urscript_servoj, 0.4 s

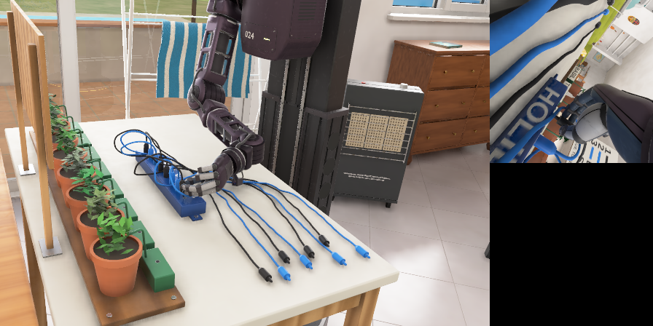R joints 21 -3 -81 78 -63 -70 11, 439 129 60, 85 -49 -21, 50 87 1, 10, tips 13 27 105, 20 49 106, 6 49 106, -8 35 49, -18 34 44. Torso joints 719. Base. Camera 1025 857 536, -66 -63 -40, -72 69 9
servoj([0.3587, -0.0457, -1.4159, 1.3529, -1.0928, -1.2218, 0.1953])
rq_move(224)
set_thumb([0.013, 0.027, 0.105])
set_index([0.020, 0.049, 0.106])
set_middle([0.006, 0.049, 0.106])
set_ring([-0.008, 0.035, 0.049])
set_little([-0.018, 0.034, 0.044])
set_torso([0.719])
set_base([0.000, 0.000, 0.0000])

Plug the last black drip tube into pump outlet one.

servoj([0.3547, -0.0532, -1.4212, 1.3244, -1.1028, -1.2192, 0.2067])
rq_move(255)
set_thumb([0.013, 0.032, 0.104])
set_index([0.020, 0.046, 0.105])
set_middle([0.006, 0.047, 0.105])
set_ring([-0.008, 0.034, 0.053])
set_little([-0.018, 0.034, 0.046])
set_base([0.000, 0.000, 0.0003])
